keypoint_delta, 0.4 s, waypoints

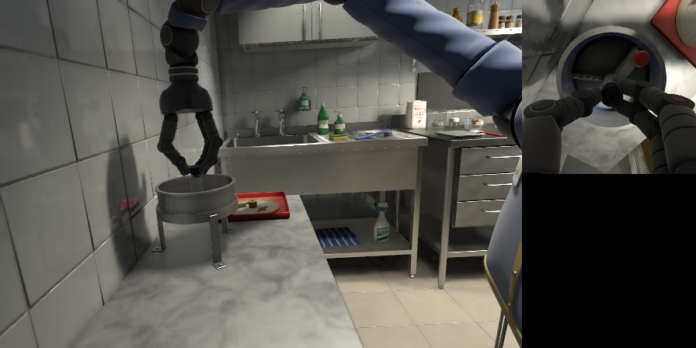R -158 127 690, -1 100 0, 83 0 56, 16, tips 0 -19 176, 15 20 177, -15 18 177. Camera 1147, -1 22 98, 100 5 0

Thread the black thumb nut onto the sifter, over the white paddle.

R500500502509500525491500476t500517493i500486495m500485494
